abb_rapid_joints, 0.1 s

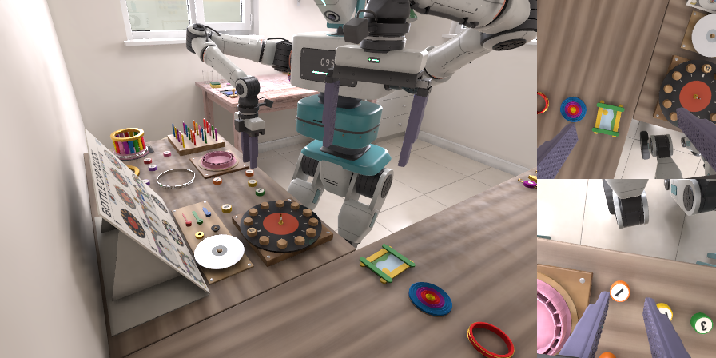R joints 108 46 -123 134 -94 67 -76, 311 -180 58, 0 0 -100, 33 95 0, 44. L joints 127 40 -114 73 -64 100 -146, 520 300 316, 0 0 -100, 8 -100 0, 128. Torso joints 309. Base. Camera 1020 494 537, -67 -56 -49, -64 77 1
T_ROB_R: MoveAbsJ [108.3,46.3,-123.3,134.1,-94.4,67.1,-76.0], vmax, fine, tool0;
T_ROB_R: g_MoveTo 43.9;
T_ROB_L: MoveAbsJ [126.8,40.2,-113.7,72.8,-64.3,99.6,-146.5], vmax, fine, tool0;
T_ROB_L: g_MoveTo 128.0;
Set_torso [309.4];
Set_base [0.0,0.0,0.0];

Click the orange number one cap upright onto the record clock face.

T_ROB_R: MoveAbsJ [108.0,48.1,-124.5,135.3,-96.2,66.9,-75.0], vmax, fine, tool0;
T_ROB_L: MoveAbsJ [126.8,40.1,-113.7,72.5,-64.2,99.7,-146.1], vmax, fine, tool0;
